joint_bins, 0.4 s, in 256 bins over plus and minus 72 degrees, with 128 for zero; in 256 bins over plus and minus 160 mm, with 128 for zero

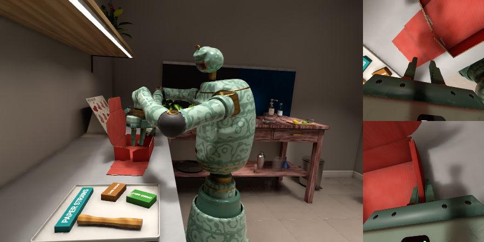R joints 105 34 -116 125 75 -89 133, 481 -133 32, 50 -4 -86, -8 -100 0, 9. L joints 85 41 -69 115 128 -134 65, 466 181 117, 9 5 -99, -81 -58 -10, 32. Torso joints 273. Base. Camera 383 1104 384, -12 -98 -17, -99 11 5

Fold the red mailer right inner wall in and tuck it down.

125 127 127 126 124 129 128 19 133 132 123 118 130 132 154 25 128 128 128 128
